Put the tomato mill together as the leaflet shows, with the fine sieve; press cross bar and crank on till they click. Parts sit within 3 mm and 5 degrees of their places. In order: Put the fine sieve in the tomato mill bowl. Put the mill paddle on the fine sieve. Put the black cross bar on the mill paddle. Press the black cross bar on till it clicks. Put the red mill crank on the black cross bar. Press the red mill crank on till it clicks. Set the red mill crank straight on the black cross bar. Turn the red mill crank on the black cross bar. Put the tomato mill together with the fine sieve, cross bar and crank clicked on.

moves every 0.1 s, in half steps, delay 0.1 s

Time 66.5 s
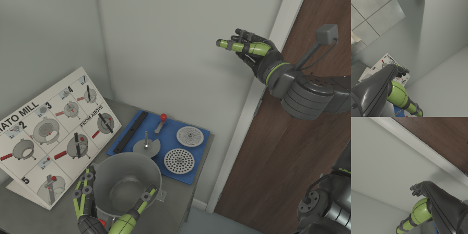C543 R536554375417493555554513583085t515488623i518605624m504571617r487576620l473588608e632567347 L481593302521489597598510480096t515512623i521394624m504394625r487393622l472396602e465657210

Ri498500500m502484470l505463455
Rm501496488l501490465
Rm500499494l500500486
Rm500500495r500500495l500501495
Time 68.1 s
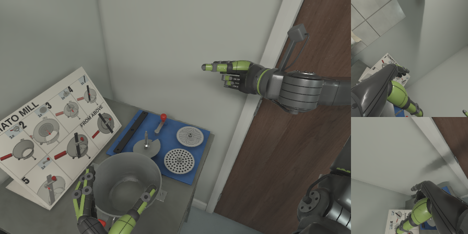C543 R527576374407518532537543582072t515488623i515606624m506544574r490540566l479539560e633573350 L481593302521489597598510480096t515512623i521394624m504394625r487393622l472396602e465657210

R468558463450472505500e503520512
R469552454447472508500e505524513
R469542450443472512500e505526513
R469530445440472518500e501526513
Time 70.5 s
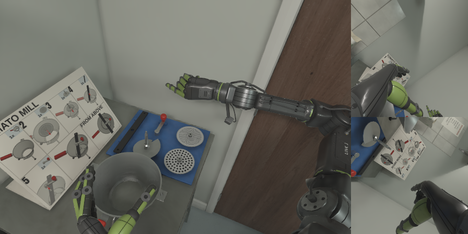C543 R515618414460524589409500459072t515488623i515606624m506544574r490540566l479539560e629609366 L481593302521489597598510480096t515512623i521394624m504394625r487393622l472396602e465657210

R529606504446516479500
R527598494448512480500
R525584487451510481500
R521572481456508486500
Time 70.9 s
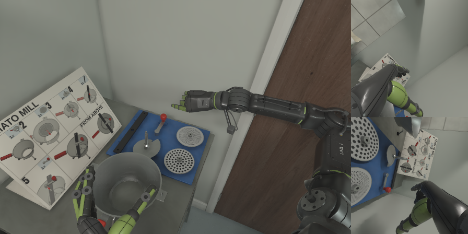C543 R522642414477562575405500470072t515488623i515606624m506544574r490540566l479539560e628613367 L481593302521489597598510480096t515512623i521394624m504394625r487393622l472396602e465657210

R520560478460506487500
R516548477463504489500
R514538478466502492500
R511530479472500495500
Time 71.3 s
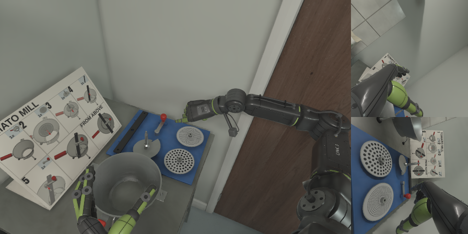C543 R526656409486583554404501473072t515488623i515606624m506544574r490540566l479539560e626616368 L481593302521489597598510480096t515512623i521394624m504394625r487393622l472396602e465657210

R509524480476500496500
R509518480480500496500
R507514483482500497500
R504508486486500498500
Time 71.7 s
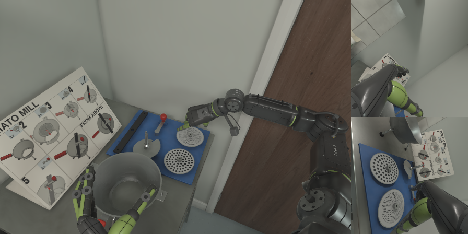C543 R528662405489592539404499473072t515488623i515606624m506544574r490540566l479539560e626617368 L481593302521489597598510480096t515512623i521394624m504394625r487393622l472396602e465657210

R502504490490500498500
R503502493e501496503
hold
hold
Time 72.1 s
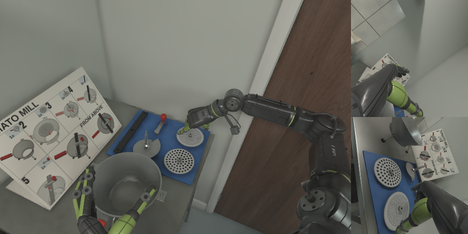C543 R528664403490594533404499473072t515488623i515606624m506544574r490540566l479539560e625617368 L481593302521489597598510480096t515512623i521394624m504394625r487393622l472396602e465657210

hold
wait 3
R500494496
R501494494
hold
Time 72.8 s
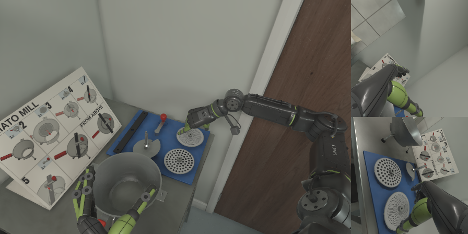C543 R528663403490594533404499473072t515488623i515606624m506544574r490540566l479539560e626617368 L481593302521489597598510480096t515512623i521394624m504394625r487393622l472396602e465657210

hold
R500500500t500503501i500497501
R498504504t500512501i500489501
R498506504i500489501
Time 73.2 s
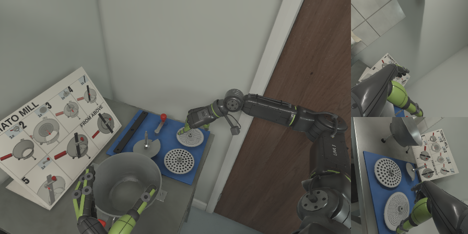C543 R528663403490594533404499473069t515490624i515603624m506544574r490540566l479539560e625617368 L481593302521489597598510480096t515512623i521394624m504394625r487393622l472396602e465657210

R498506504t500511500i500487496
R498506504499500502500t500509495i500487488
R500506504t500511489i501486483
R500504504500500500500t501512483i501489487
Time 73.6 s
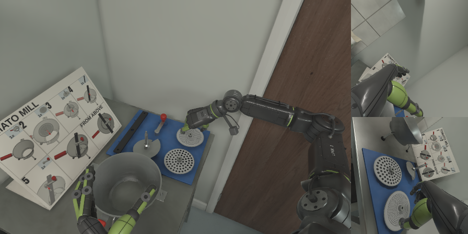C543 R528666405489594532404498473039t515508620i516580613m506544574r490540566l479539560e625619369 L481593302521489597598510480096t515512623i521394624m504394625r487393622l472396602e465657210

R498504504t501510487i501490494
R498504504t501512493i500497499
R498506504t500506499
R498506504t500501499i501496499m500500499r500500499l500500499
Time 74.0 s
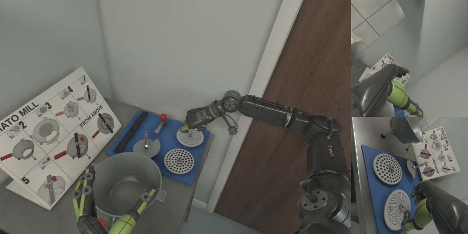C543 R527667406489594532404498473022t517521607i516573608m506544574r490540566l479539560e623620369 L481593302521489597598510480096t515512623i521394624m504394625r487393622l472396602e465657210

R498506504t500499499i501497500m500499500r500501500l501500500
R500504504t500502499m500500501
R500504504500498500500t500501500m500500501
R498506504t500502499i500497499m500500499r500500499l500500499
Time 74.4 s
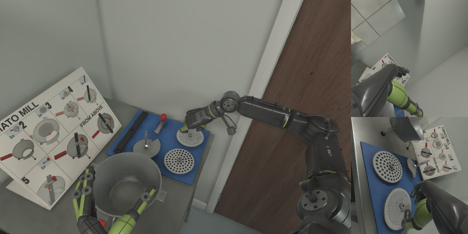C543 R527669408489594532404498473020t517522606i517570608m506543574r490541566l479539560e623621369 L481593302521489597598510480096t515512623i521394624m504394625r487393622l472396602e465657210

R498506504t500502500i499500500m500500499r500499500l499500500
R498506504t500502499i500498499
R498506504t500501501i499501501m500500501l500500501
R498510504i500501500
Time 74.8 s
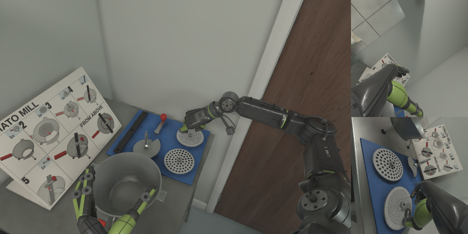C543 R527671409489594532404498472017t517524606i517569607m506543574r490540566l478539560e621624370 L481593302521489597598510480096t515512623i521394624m504394625r487393622l472396602e465657210

R498512504
R501518503
R502520501
R501522498
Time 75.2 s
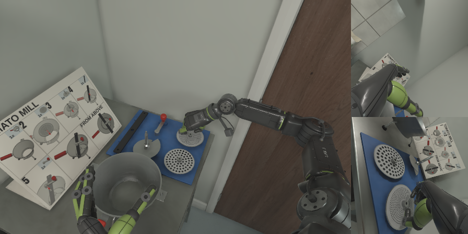C543 R527675410489594532404498472018t517524607i517570607m506543574r490540566l479539560e621625370 L481593302521489597598510480096t515512623i521394624m504394625r487393622l472396602e465657210

R499520497t500500499
R501514498
hold
Ri500500501
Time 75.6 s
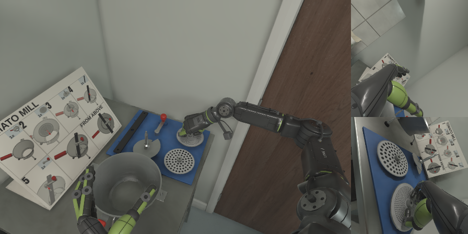C543 R526679410489594532404498472018t516524606i517570607m506543574r490540566l479539560e620626370 L481593302521489597598510480096t515512623i521394624m504394625r487393622l472396602e465657210

Rt501504500i500496501
hold
Rt501504500i501495500
Ri500495500
Rt500502500i500495500
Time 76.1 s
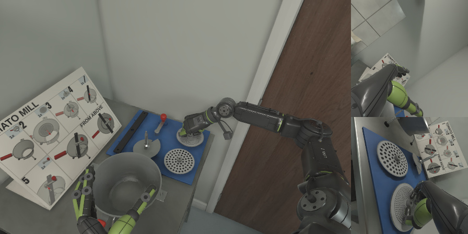C543 R526678410489594532404498473011t517528606i517566607m506543574r490540566l479539560e620626370 L481593302521489597598510480096t515512623i521394624m504394625r487393622l472396602e465657210

Ri501495500
Rt500502500i501496500
Rt500503500i500496500
Ri500496500
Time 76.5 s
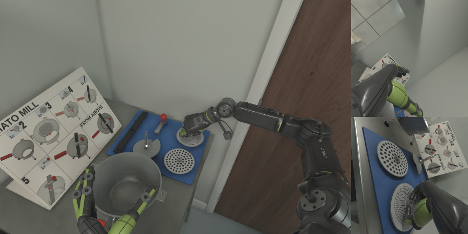C543 R526678410489594532404498473006t517531606i518561607m506543574r490540566l479539560e620626370 L481593302521489597598510480096t515512623i521394624m504394625r487393622l472396602e465657210

Rt500499500i499500500
Rt500502499i500498499m500500499r500501499l500500499
Rt501505498i501495498m500500497r500500497l501500497
R500496496t501507497i501494497
R500488496m500500497r500500497l501501497
R499478497t500507498i501493498m500500497r500500497l501500497
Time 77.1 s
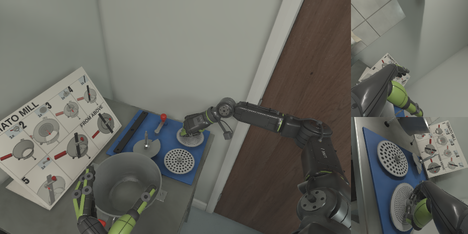C543 R526678410489594532404498473004t518532606i518560607m506543571r490540563l479539557e620626370 L481593302521489597598510480096t515512623i521394624m504394625r487393622l472396602e465657210

R501464498t500504499i501495499m500500497r500500497
R502458496t500502499i500497499m500500497r500500497l500500498
R501456498t500503498m500500497l500501498
R499462497i501496498m500500497r499501498
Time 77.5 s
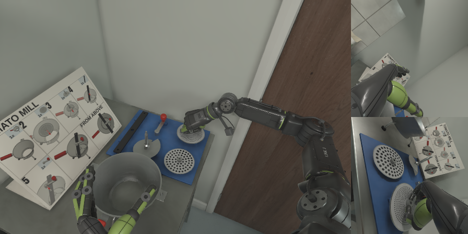C543 R526671410489594532404498472004t518532607i518560608m506544567r491540560l479540554e621624370 L481593302521489597598510480096t515512623i521394624m504394625r487393622l472396602e465657210

R499476497t500504498i501495498m500500497l500501498
Rt500505498i501494497r500501498
Rt501505497m500501498
R502496496t501506497i501493496r500501499l500501499
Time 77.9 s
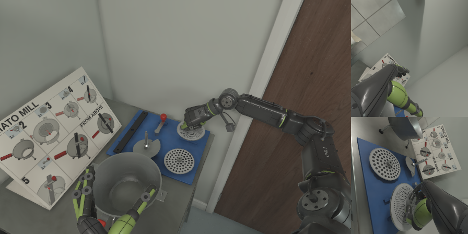C543 R526668410489594532404498472004t517532606i518560608m506544564r490541558l479541552e620624370 L481593302521489597598510480096t515512623i521394624m504394625r487393622l472396602e465657210

R501494494r499501499 L498498495
R492486483m500501499 L484490491500494500500
R478474469i501493497r500501499 L467484486500488500500
R465460450 L458478482502484501500
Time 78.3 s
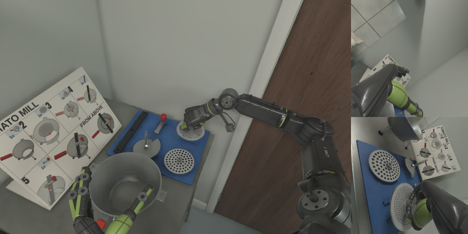C543 R524666407489594532404498472005t518533606i518560607m506545563r490542557l478542551e620624370 L477591301517489598598510484096t515512623i521394624m504394625r487393622l472396602e464656210

R455450437500502500500 L452478480500484500500
R449444431 L450478479500482500500
R448442428e453514513 L450476479500482500500e488478493
R447442425498500499500 L452476480500482500500e488478493
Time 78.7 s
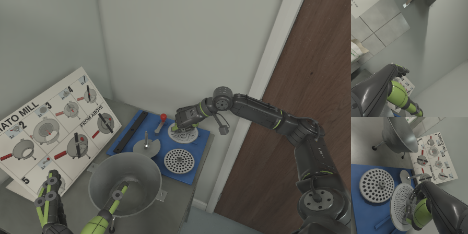C543 R514655394489594532404498473005t518532606i518560608m506545563r490542556l478542551e613627372 L466587298504489599599510497096t515512623i521394624m504394625r487393622l472396602e462653208

R446444423 L454476480500484500500e489480495
R443448419 L451478481500482500500e490484498
R443454419500502500500 L451478481502482501500e491484496
R440462416 L460480483502486501500
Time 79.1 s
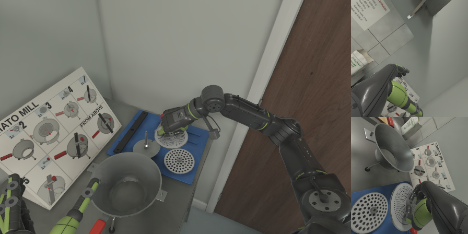C543 R502644377490594532404498474005t518532606i518560608m506545563r490542556l478542551e597631375 L455582294491489599599510510096t515512623i521394624m504394625r487393622l472396602e459648207

R438470415 L471484486500490500500
R439476413 L485490489500494500500
R439484413500502500500
R438492411
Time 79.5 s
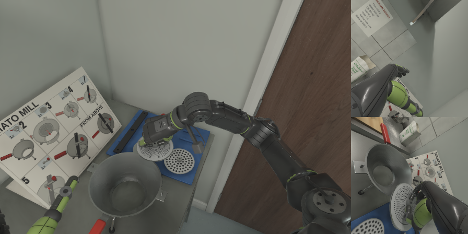C543 R490640361490594532403499474005t518532606i518560608m506545563r490542556l478542551e582632375 L450580293487489598598510515096t515512623i521394624m504394625r487393622l472396602e459647207

R437496412 L503498499
R441498418
R447498425
R462504442499502502500
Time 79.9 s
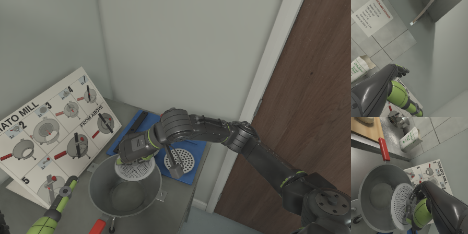C543 R476640342491594532403499475005t518532606i518560608m506545563r490542556l478542551e558632368 L450580293487489598598510515096t515512623i521394624m504394625r487393622l472396602e459647207

R477510462
R493508482
hold
hold
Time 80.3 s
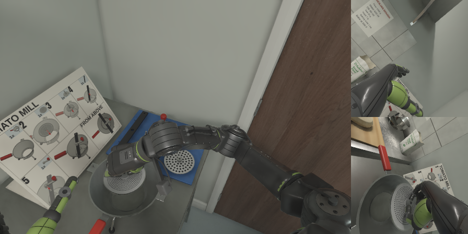C543 R472642337491595531403498476005t518532606i518560608m506545563r490542556l478542551e554633366 L450580292487489598598510515096t515512623i521394624m504394625r487393622l472396602e459647207

R502498501
hold
hold
L503496497
hold
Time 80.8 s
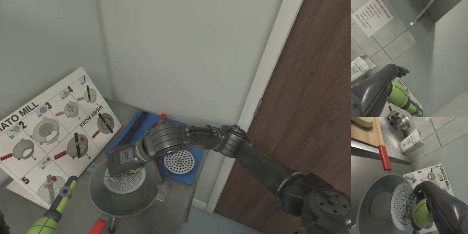C543 R472642337490595531403498476005t518532606i518560608m506545563r490542556l478542551e554633366 L450580293487489598598510515096t515512623i521394624m504394625r487393622l472396602e459647207

R504498500 L503496497
hold
hold
hold
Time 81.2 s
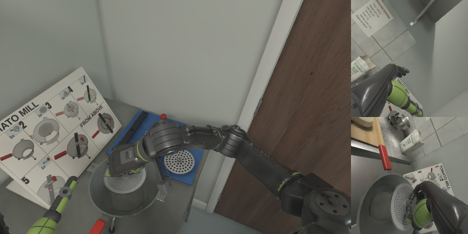C543 R473642337490595531403498476005t518532606i518560608m506545563r490542556l478542551e554633366 L450580292487489598598510515096t515512623i521394624m504394625r487393622l472396602e459647207

R503518499502498501500
R503540499506498502500
R504564502507498505500
R504576502505498504500
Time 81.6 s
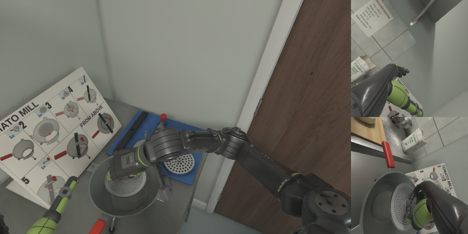C543 R473650337488593534403497475005t518532606i518560608m506545563r490542556l478542551e557638366 L450580292487489598598510515096t515512623i521394624m504394625r487393622l472396602e459647207

R504582500e529536497
R501576498502500501500
R501562498
R503546499
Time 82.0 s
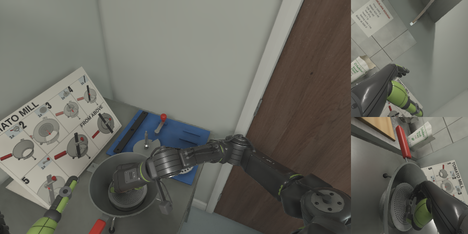C543 R473666337488593535403497474005t518532606i518560608m506545563r490542556l478542551e563646365 L450580292487489598598510515096t515512623i521394624m504394625r487393622l472396602e459647207

R503530499
R503520499
R501512498
hold
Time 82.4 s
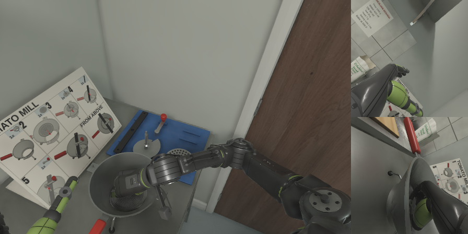C543 R472671338487593535403496474005t517533606i518560608m506545563r490542556l478542551e564648365 L451580292487489598598510515096t515512623i521394624m504394625r487393622l472396602e459647207

R503506497
hold
Rt500504498i501494497r500501500
Rt500501499i500498499
R503496497t500499500i500501500r500499500
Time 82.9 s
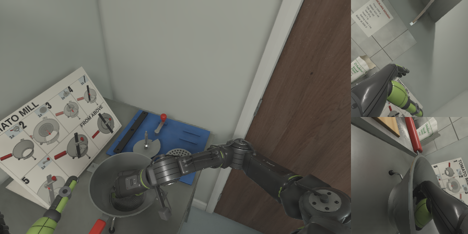C543 R472672338488593535403497474005t517533606i518560608m506545563r490543556l478542551e564648365 L450580292487489598598510515096t515512623i521394624m504394625r487393622l472396602e459647207

Rt500497500i500503500r500499500
Rt500494500i500504500
Rt500490500i499509499m500499505r500500503l500499501
Rt500494500m500498507r500499504l501498505
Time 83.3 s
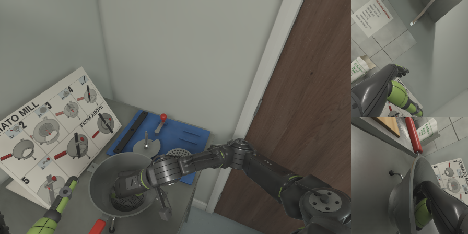C543 R473672337488593535403497474012t517528606i518564608m506545563r490542556l478542551e564648365 L451580292487489598598510515096t515512623i521394624m504394625r487393622l472396602e459647207

Ri499504500m500498507r500499507l500499504
Rm500500506l500499502
Rm500500504r500499504l500500502
R501494498m500500503r500500502
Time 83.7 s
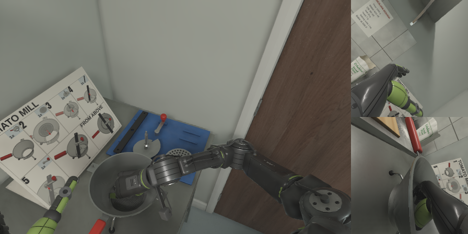C543 R473672337488593535403497474018t517523606i517570608m506543572r490541564l478540555e564648365 L450580292487489598598510515096t515512623i521394624m504394625r487393622l472396602e459647207

R501478498r500500502
R501458498l500500502
R503434499
R503418499
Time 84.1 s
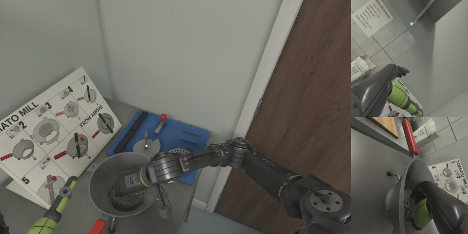C543 R473666337488593535403497474018t517524606i517570608m506543574r490540566l478540558e562645365 L450580292487489598598510515096t515512623i521394624m504394625r487393622l472396602e459647207

R501416498l500500501
R501422498
R503440499l501499501
R503458499
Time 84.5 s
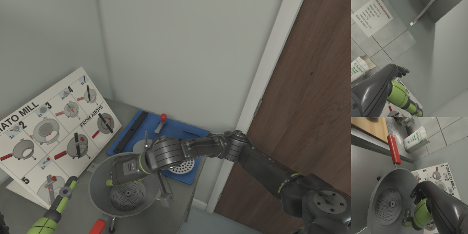C543 R473651337487593535403497474018t517524606i517570608m506543574r490540566l478540559e558639366 L450580292487489598598510515096t515512623i521394624m504394625r487393622l472396602e459647207

R503478499
hold
hold
hold
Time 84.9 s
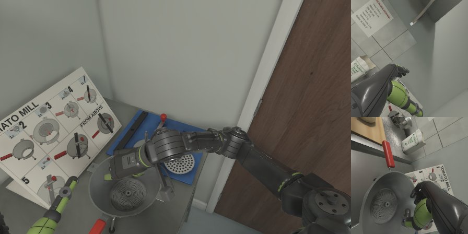C543 R473646337488593535403497474018t517524606i517570608m506543574r491540566l479539560e556636366 L450580292487489598598510515096t515512623i521394624m504394625r487393622l472396602e459647207

Rt500500501i500501502
Rt500495509i498508510
Rt502482516i498521516
Rt499471515i499528513
Rt500472507i501522505
Rt499483501i501513499
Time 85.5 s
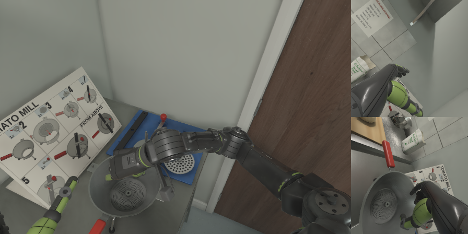C543 R473646337488593535403497474055t518500624i515598625m506543574r491540566l479539560e556636366 L450580292487489598598510515096t515512623i521394624m504394625r487393622l472396602e459647207

Rt498492499
hold
hold
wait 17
R505492519500496500500t500509502i500485502
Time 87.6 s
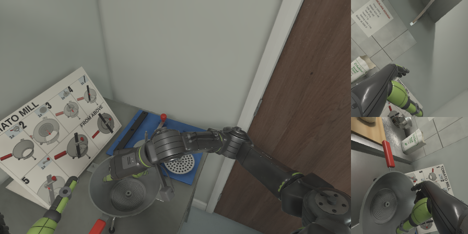C543 R473646337488593535403497474071t515488623i515605624m506543574r491540566l479539560e556636366 L450580292487489598598510515096t515512623i521394624m504394625r487393622l472396602e459647207

R512484544498490499500t500511502i500482502
R519478569498482499500t500514501i500485501
R520476585498478499500t500510500i500489500
R522476596498476499500t500509499i500489499
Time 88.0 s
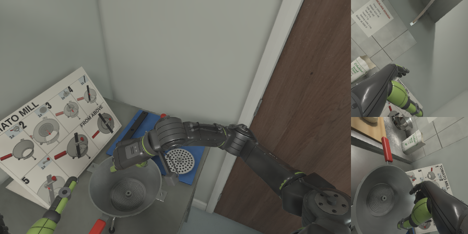C543 R475643348485593533406497465049t516501625i515587626m506543574r491540566l479539560e565633371 L450580292487489598598510514096t515512623i521394624m504394625r487393622l472396602e459647207

R524478602498476499500t500509500i500489500
R524482602498474499500t500510500i500488500
R523488599499474497500t500511500i500495500
R523494594499476497500t500509500i500495500
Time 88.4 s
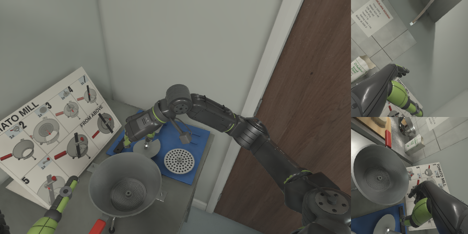C543 R479639370480594528414497449030t515513625i515573626m506543574r491540566l479539560e573630373 L451580292487489598598510514096t515512623i521394624m504394625r487393622l472396602e459647207

R520500585500478500500i500499500
R515506561500484500500t500501499i500493499r500500499l500500499
R510512537501490498500t500504500i500499500r499500500l500501500
R504510515t500504499i500497499l500501500
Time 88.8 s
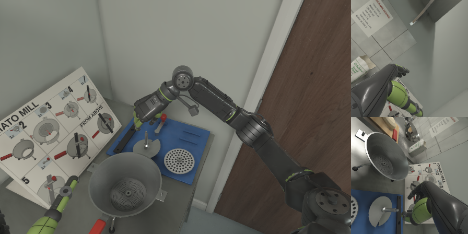C543 R483640386477594525422498437021t515520624i516568625m506543574r490540566l479539559e573629374 L451580293487489598598510515096t515512623i521394624m504394625r487393622l472396602e459647207

Rt500509499i500494499m500500498r500500498l500500499
Rt500501500i500499500m500501500r501500500l500499500
Rt500505499i500496499m500500499r500500499l500500499
Rt499498501i499505501m500500502r500500501l500500501
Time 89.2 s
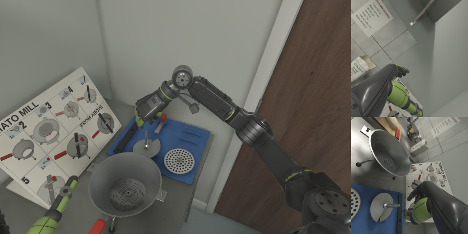C543 R483641388477594525423498436013t516526624i516565625m506543573r490540565l479539559e573629374 L451580292487489598598510515096t515512623i521394624m504394625r487393622l472396602e459647207

hold
Rt500497501
R500496496
hold
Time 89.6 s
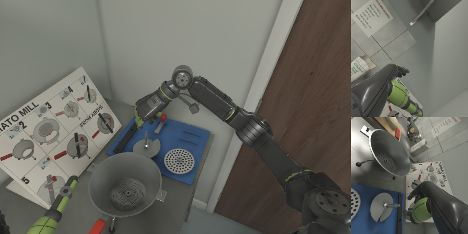C543 R483641388477594525423498437017t515524625i515570625m506543575r490540566l478539560e573629374 L451580292487489598598510515096t515512623i521394624m504394625r487393622l472396602e459647207

hold
hold
R503516499
R502536501
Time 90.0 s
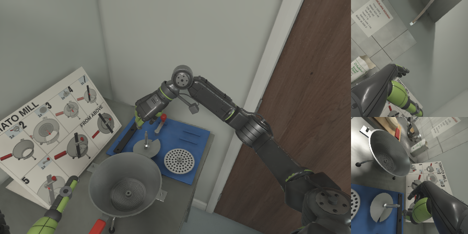C543 R483642387477594525423498437017t515524625i515570626m506543575r490540566l478539560e573630374 L451580292487489598598510515096t515512623i521394624m504394625r487393622l472396602e459647207

R502544501502500501500
R501538498
R501532498
R503526499
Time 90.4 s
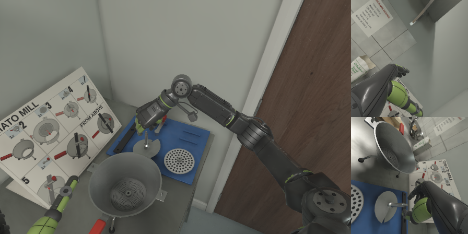C543 R482651388477594526423498437017t515524625i515570626m506543575r490540566l478539560e576634373 L451580293487489598598510515096t515512623i521394624m504394625r487393622l472396602e459647207

R503524499e509506499
R502522496
R502514496
hold
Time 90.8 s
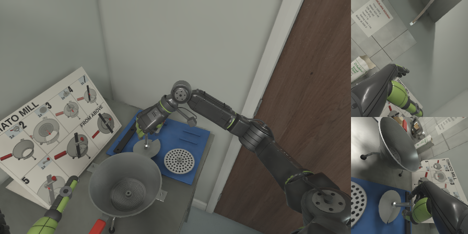C543 R483656388477594526423498437017t515524625i515570626m506543575r490540566l478539560e577635373 L451580292487489598598510515096t515512623i521394624m504394625r487393622l472396602e459647207

hold
Rt500507500i500494500
hold
Rt500506500i501494500
Rt500505500i501494500
